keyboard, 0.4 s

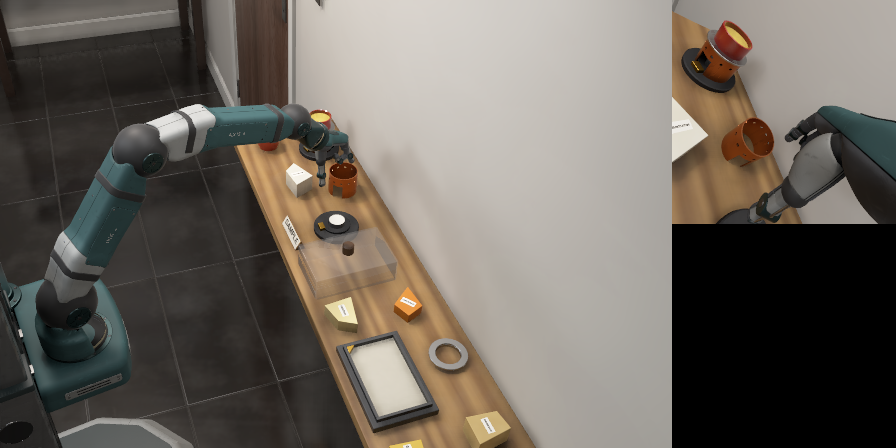R 46 1103 1431, 18 98 -2, 66 -10 75, 62, tips 15 -6 124, 15 100 125, 6 44 74. Camera 1212, 3 67 75, 100 -4 0

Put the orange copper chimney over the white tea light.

> d7 r15 w30 i6 e11 j10 x1
